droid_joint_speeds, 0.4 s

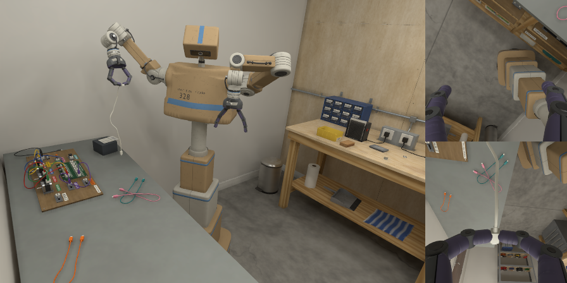R joints -7 135 30 109 -45 52 11, 369 -285 523, 25 41 -88, -85 52 0, 6, tips 0 -13 130, 0 10 130. L joints 130 40 -104 124 -84 32 -98, 313 263 379, 0 0 -100, 0 -100 0, 126, tips 0 75 146, 0 -74 147. Torso joints 717. Base. Camera 1541 517 814, -89 -25 -38, -29 95 6

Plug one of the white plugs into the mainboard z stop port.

[0.00, 0.00, 0.00, 0.00, 0.00, 0.00, 0.00, 1.00, 0.000, 0.000, 0.000, 0.000, 0.000, 0.000, 0.00, 0.00, 0.00, 0.00, 0.00, 0.00, 0.00, 0.00, 0.000, 0.000, 0.000, 0.000, 0.000, 0.000, 0.000, 0.000, 0.000, 0.000]
